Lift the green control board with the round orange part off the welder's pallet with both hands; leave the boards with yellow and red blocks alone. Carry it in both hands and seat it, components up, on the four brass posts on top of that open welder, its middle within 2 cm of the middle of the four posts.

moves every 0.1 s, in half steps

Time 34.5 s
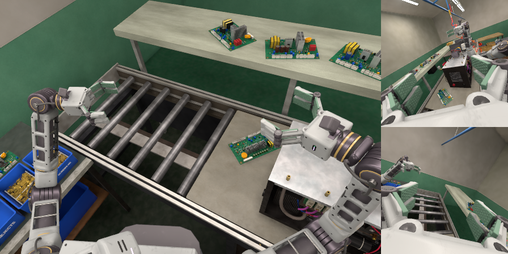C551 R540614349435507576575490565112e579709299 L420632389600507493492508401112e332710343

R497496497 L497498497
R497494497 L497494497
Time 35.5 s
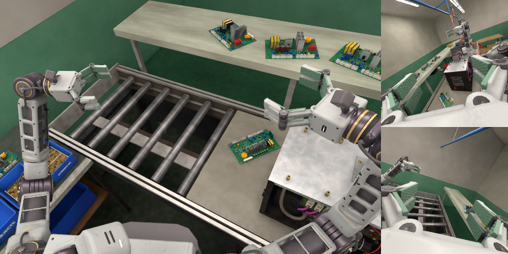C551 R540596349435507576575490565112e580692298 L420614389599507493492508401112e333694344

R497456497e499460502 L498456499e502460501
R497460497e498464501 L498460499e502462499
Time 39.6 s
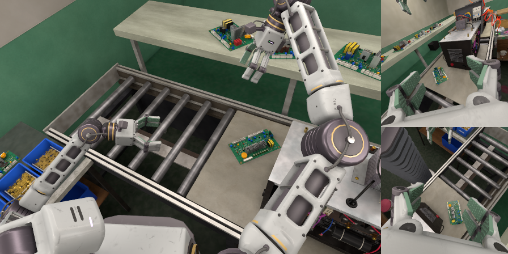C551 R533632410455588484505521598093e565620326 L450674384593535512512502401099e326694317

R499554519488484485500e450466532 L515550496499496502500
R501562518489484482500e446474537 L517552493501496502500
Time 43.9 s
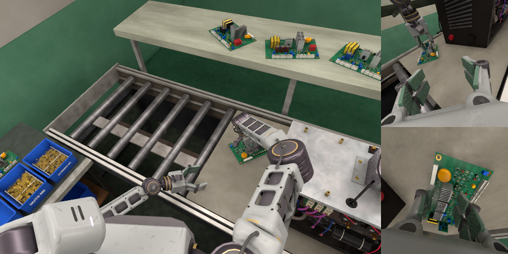C551 R546767424522597508464501593051e551656335 L479757380588536531533500406083e352717299

R504520499
R502510499
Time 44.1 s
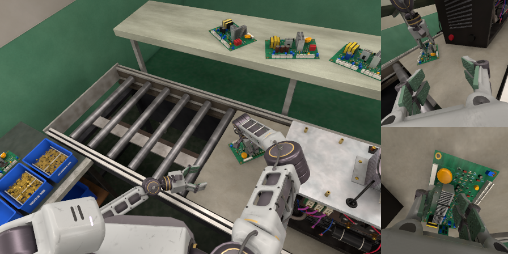C551 R546770424523597508464500593051e550658336 L479757380588536531533500406083e352717299

hold
R497498497
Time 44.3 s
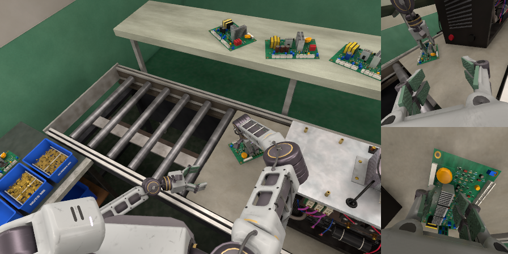C551 R547771424523597509464500593051e549659336 L479757380588536531533500406083e352717299

hold
hold
R497494497500500500460
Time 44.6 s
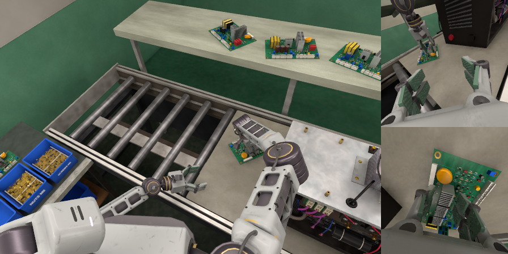C551 R547771424523597509464500593051e549659336 L479757380588536531533500406083e352717299

R497494497500500500460
R499496498500500500460
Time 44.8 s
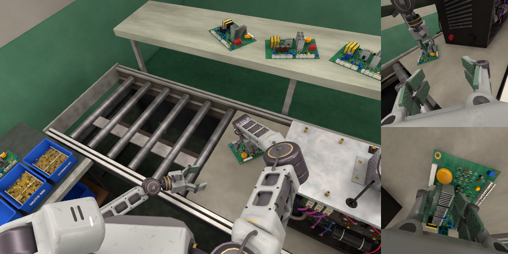C551 R546771424523597509464500593041e550659336 L479757380588536531533500406083e352717299

R499496498500500500460
hold
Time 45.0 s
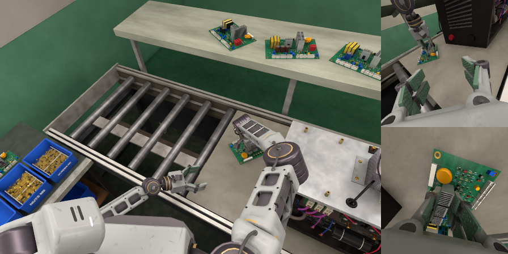C551 R547771424522597509464500593024e549659336 L479757380588536531533500406083e352717299

hold
R497496497
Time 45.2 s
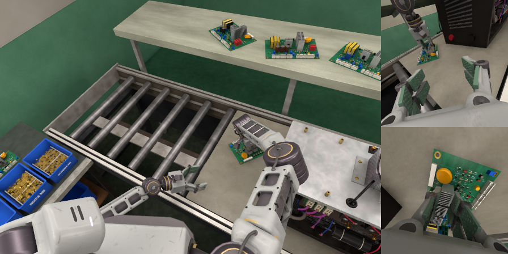C551 R547771424522597509464500593025e549659336 L479757380588536531533500406083e352717299

R489496497500504500500
R480498495500510500500
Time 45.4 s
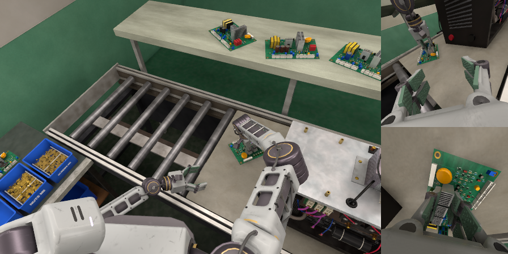C551 R546771424523597508465500594025e549659336 L479757380588536531533500406083e352717299

R465498493500518500500
R454498489500526500500
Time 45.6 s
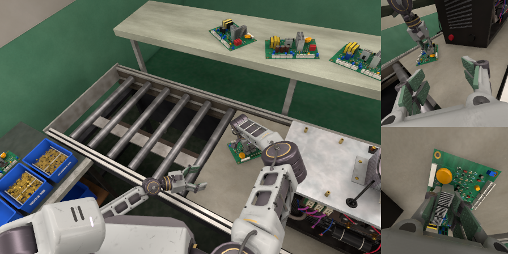C551 R543771424523597507471500596025e548659337 L479757380588536531533500406083e352717299

R447498489500532500500
R447498489500536500500e461506518
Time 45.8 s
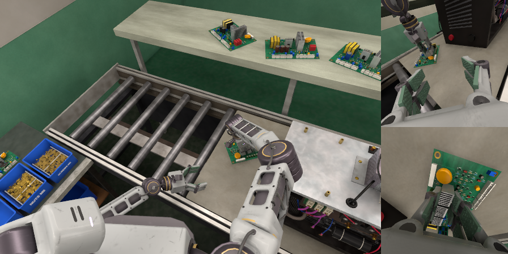C551 R537771423524597504482500598025e545660338 L479757380588536531533500406083e352717299

R451498488500538500500
R456498489500538500500
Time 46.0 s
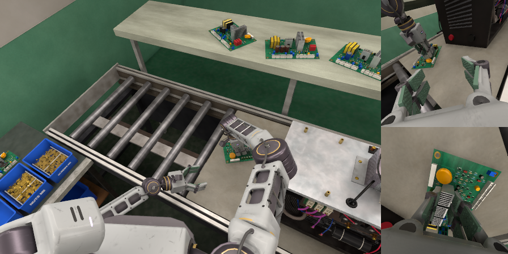C551 R532771422524597501497500600025e542660340 L479757380588536531533500406083e352717299

R462498487500538500500
R466498488499538498500
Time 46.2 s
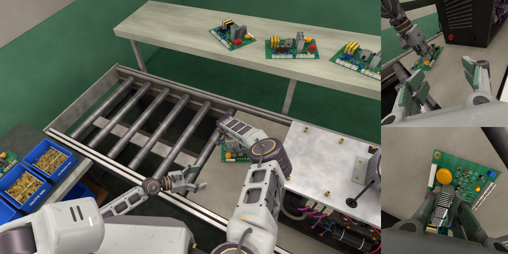C551 R528771421524597497512500599025e539660341 L479757380588536531533500406083e352717299

R466498490501538498500
R468498490500538500500
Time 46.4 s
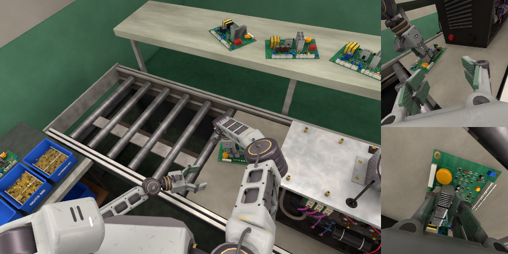C551 R525771420524597494523500597025e537661342 L479757380588536531533500406083e352717299

R472496489500538500500
R476496488500538500500
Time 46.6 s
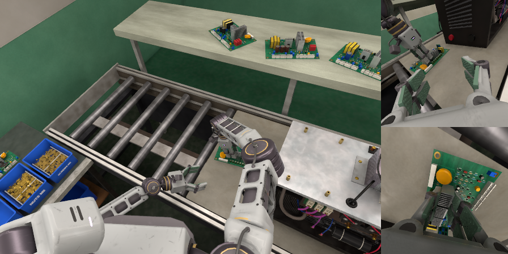C551 R522771419522597491537500593025e535662342 L479757380588536531533500406083e352717299

R477496490500538500500
R477496490499538498500
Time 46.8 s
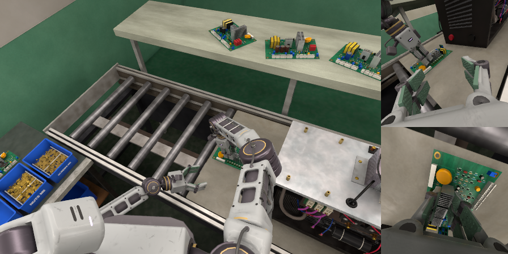C551 R518771418520597487553501585025e533663343 L479757380588536531533500406083e352717299

R480496489499538498500
R480496489500536500500
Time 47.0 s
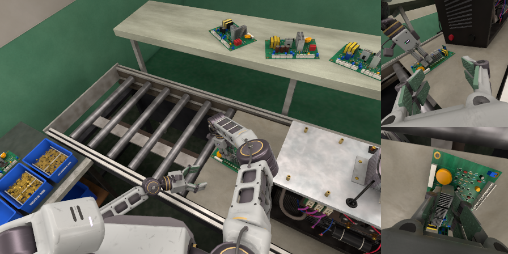C551 R516771417518597484565500576025e531664343 L479757380588536531533500406083e352717299

R483496490500536500500
R485496490499538498500
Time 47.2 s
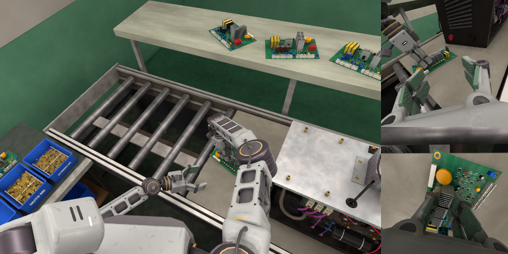C551 R514771416515597481575501566025e530664343 L479757380588536531533500406083e352717299

R485496490499538498500
R487496489499538498500
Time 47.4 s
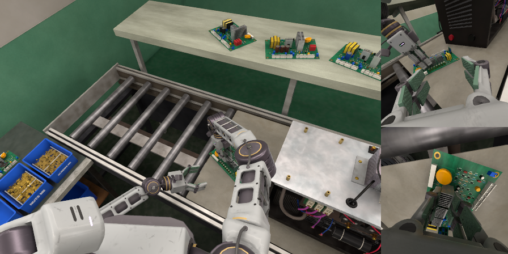C551 R512771416512597479584501554025e530665343 L479757380588536531533500406083e352717299

R487496489499536498500
R487496489499536498500
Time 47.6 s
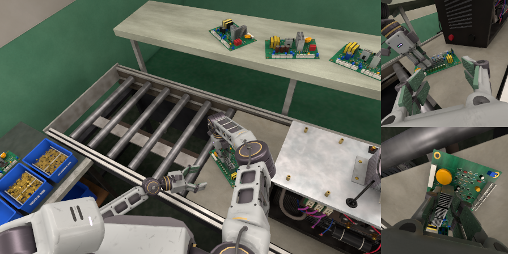C551 R511771415509597478591501541025e530665343 L479757380588536531533500406083e352717299

R489496489499538498500
R489496489499538498500
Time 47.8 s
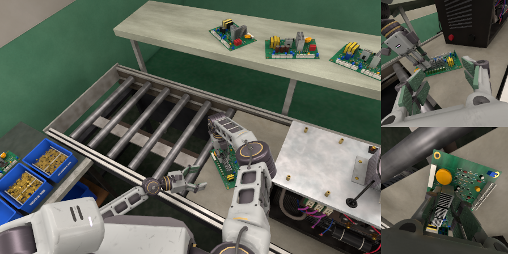C551 R510771414506597477596500527025e531665342 L479757380588536531533500406083e352717299

R491496490499536498500
R489496490499536498500
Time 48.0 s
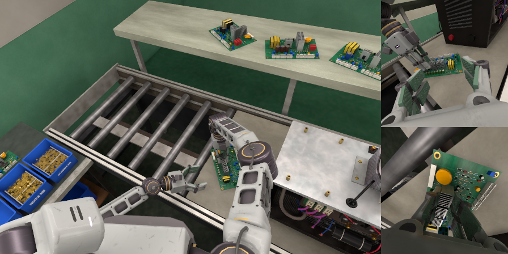C551 R509771413503597476599500513025e532666342 L479757380588536531533500406083e352717299

R491496490498538501500
R491496490498538501500
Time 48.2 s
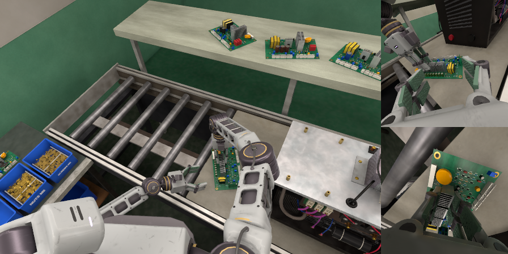C551 R507771412499597476600500499025e533666341 L479757380588536531533500406083e352717299

R496494491500538500500
R494494491500536500500
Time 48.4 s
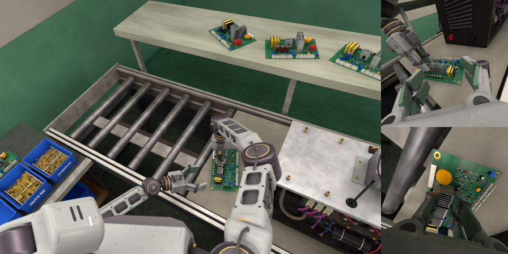C551 R507771412496597476599500484025e535666341 L479757380588536531533500406083e352717299

R494494493500532500500
R494494493500526500500
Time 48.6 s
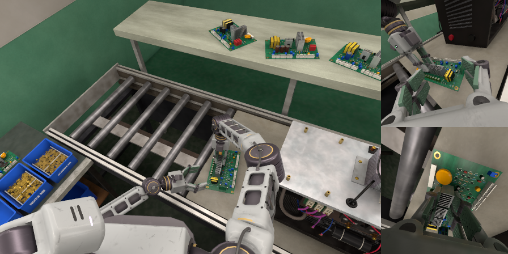C551 R506771411493597477596500472025e537666340 L479757380588536531533500406083e352717299

R497494495500518500500
R499494496500510500500
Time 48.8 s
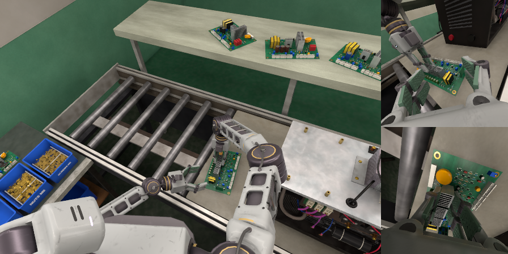C551 R506771411491597478593500464025e538665339 L479757380588536531533500406083e352717299

R497494497
hold
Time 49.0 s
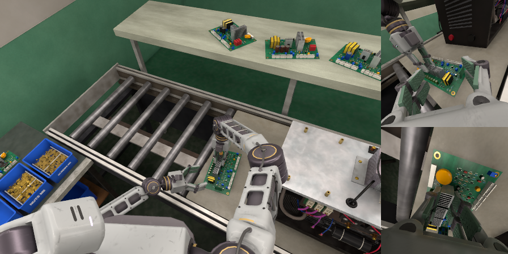C551 R506771411491597478593500463025e539665339 L479757380588536531533500406083e352717299

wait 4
R499494496
hold
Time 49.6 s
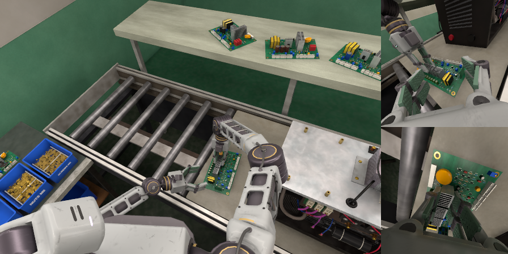C551 R506771411491597478593500463025e539665339 L479757380588536531533500406083e352717299

hold
L502502499502500499470
L507508502
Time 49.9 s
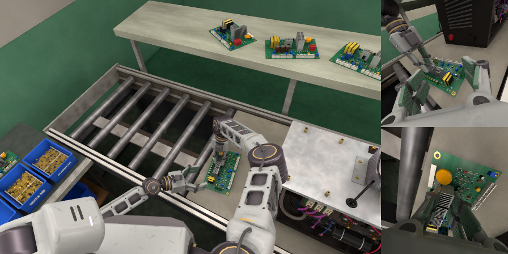C551 R506771411491597478593500463025e539665339 L479758380588536531533500406081e352717299

L515518509
L521528511499498498500
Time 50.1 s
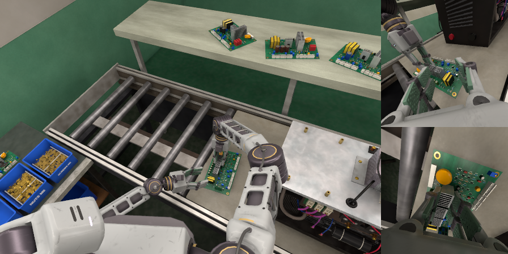C551 R506771411491597478593500463025e539665339 L481760381588536531533500406053e354717301

L524532512
L526530514
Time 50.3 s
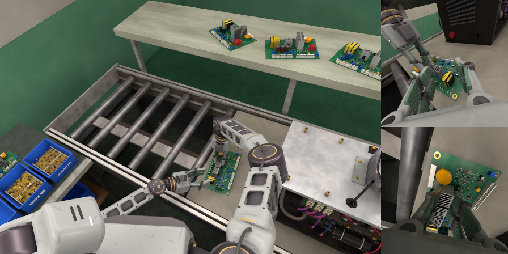C551 R506771411491597478593500463025e539665339 L484764383588535532534500406053e358718302

L526524514
L525520510
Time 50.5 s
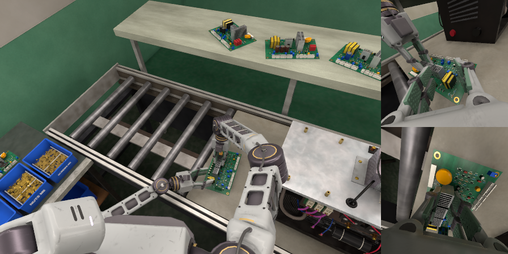C551 R506771411491597478593500463025e539665339 L487767385588535532534500406053e363718303

L520512507
L518506504
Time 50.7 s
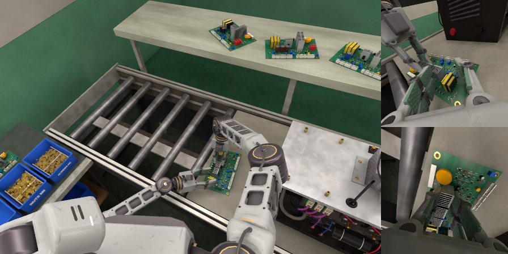C551 R506771411491597478593500463025e539665339 L490769386588535532534500406053e366718304

L511502503
L504500501
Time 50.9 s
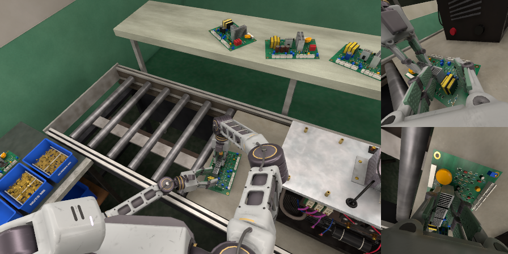C551 R506771411491597478593500463025e539665339 L491770386588535532534500406053e368718304

hold
L499496498
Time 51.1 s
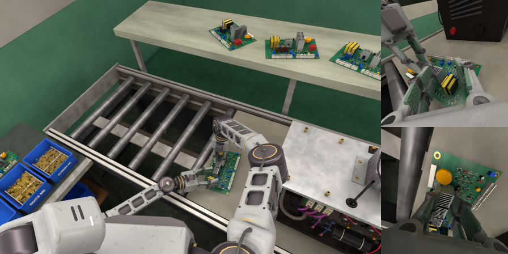C551 R506771411491597478593500463025e539665339 L492770387588535532534500406053e369718305

hold
hold
L498496494500500500460
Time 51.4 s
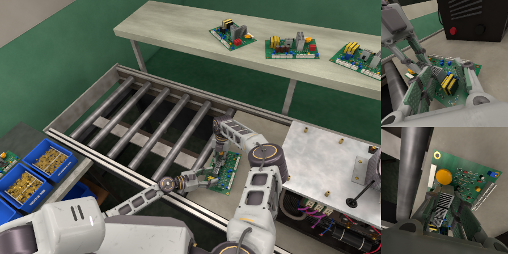C551 R506771411491597478593500463025e539665339 L492770386588535532534500406053e369718305

L500496494500500500460
L498496494500500500460
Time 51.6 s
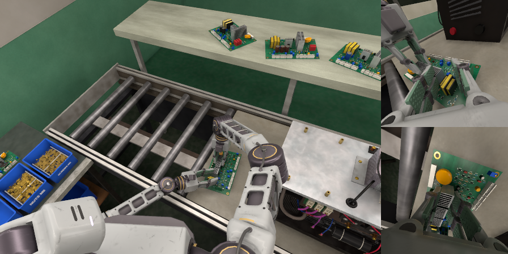C551 R506771411491597478593500463025e539665339 L492770386588535532534500406035e369718305

L497496497500500500460
R499494496
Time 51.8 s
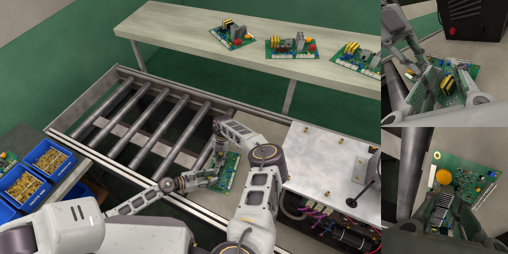C551 R506771411491597478593501463025e539665339 L492770386588536532534500406035e369718305

hold
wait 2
L499496498
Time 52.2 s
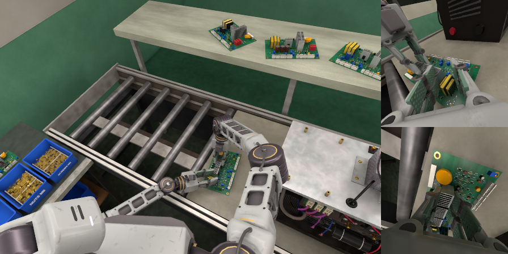C551 R506771411490597478593501463025e539665339 L492770386588535532534500406035e369718305

Le494490522
Le484482540
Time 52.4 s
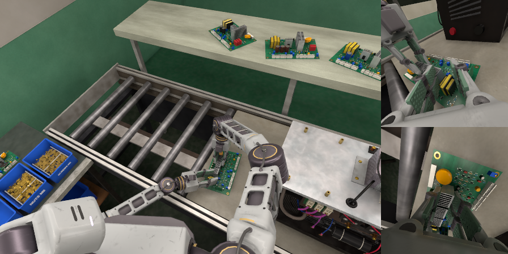C551 R506771410491597478593501463025e539665339 L492770386588535532534500406035e368718306

L498496499e484480541
Le487480538
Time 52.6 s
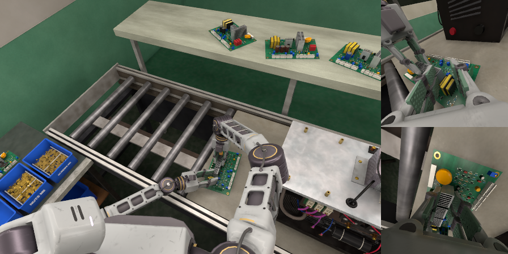C551 R506771411491597478593501463025e539665339 L492770386588535532535500406035e365715311

L497496497e489480536
Le492482533
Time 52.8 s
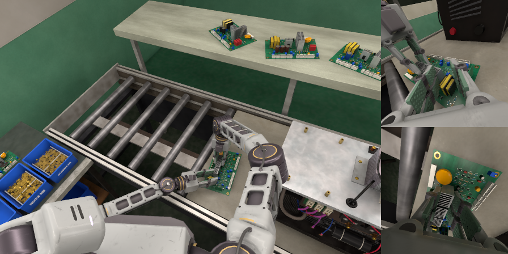C551 R506771411491597478593501463025e539665339 L492770386588535532535500406035e364713314

Le497484528
L499498496e498486525
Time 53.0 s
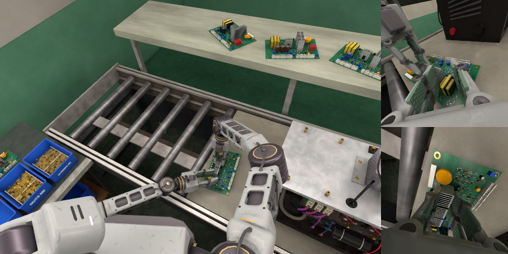C551 R506771410491597478593501463025e539665339 L492770386588535532535500406035e363711317

Le499488521
Le501490518
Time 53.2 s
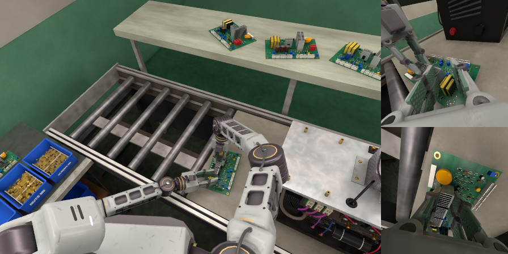C551 R506771410491597478593500463025e539665339 L492770386588535533535500406035e362710319

Le502490516
Le502490514
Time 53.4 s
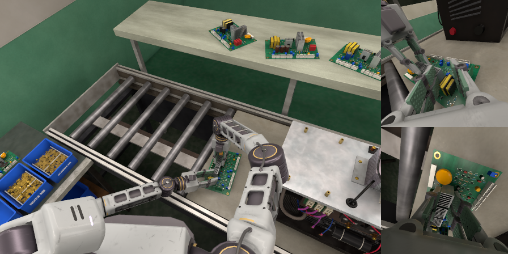C551 R506771410491597478593500463025e539665339 L492770386588535533535500406035e362709321

Le502492514
Re484498508 Le503492512
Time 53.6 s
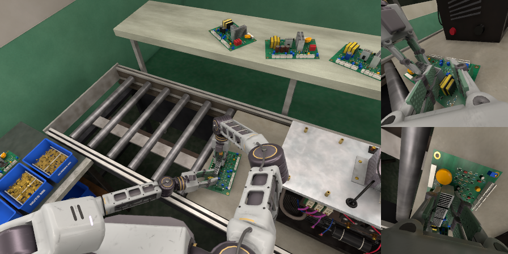C551 R506771410491597478593501463025e539665339 L492770386588535533535500406035e361708322

hold
Le503494512
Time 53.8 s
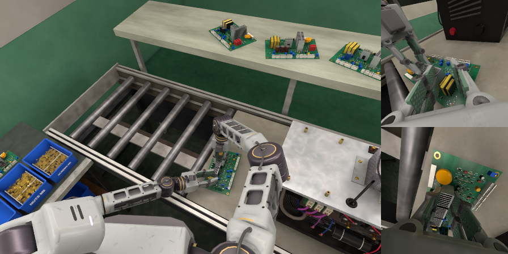C551 R506771410491597478593501463025e539664340 L492770386588535533535500406035e361708323

hold
Le503492512
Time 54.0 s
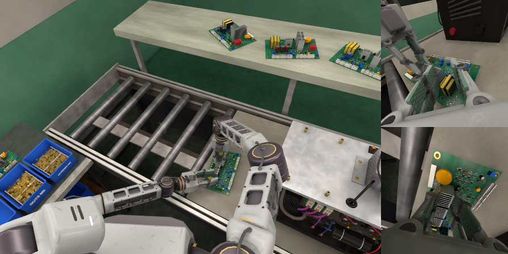C551 R506771410491597478593501463025e539664340 L492770386588535533535500406035e361707324

hold
hold
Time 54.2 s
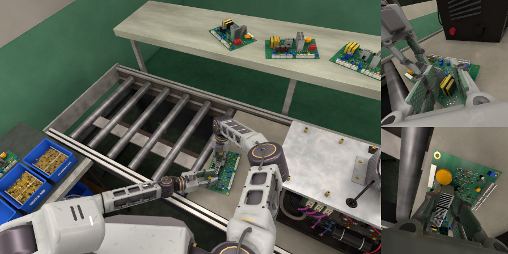C551 R506771410491597478593501463025e539664340 L492770386588535533535500406035e361707324

Le503494512
hold
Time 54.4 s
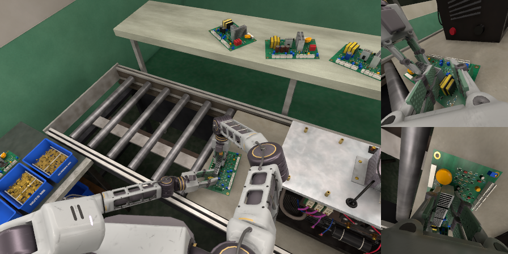C551 R506771410491597478593501463025e539664340 L492770386588535533535500406035e361706325

hold
Le505492511
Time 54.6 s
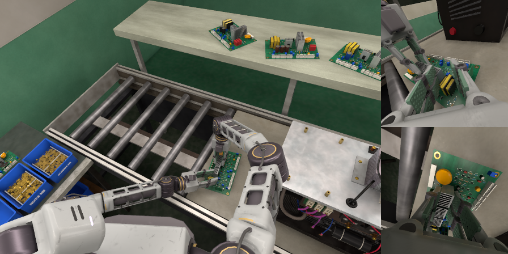C551 R506771410491597478593501463025e539664340 L492770386588535533535500406035e361706325

hold
hold
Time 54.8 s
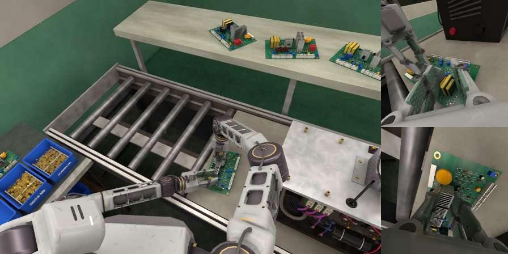C551 R506771410491597478593501463025e539664340 L492770386588535533535500406035e361706326

R499486498 L499492496
R499476498499502498500 L499482496500502500500
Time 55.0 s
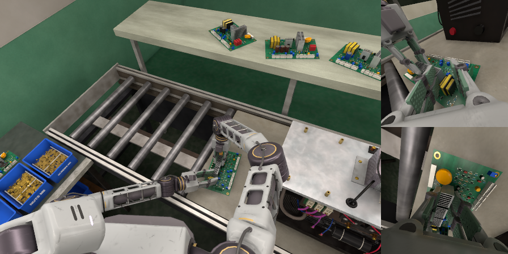C551 R506771410491597478593501463025e539664340 L492770386588535533535500406035e361705326

R499458498 L498466494
R501444498498502501500 L498452494
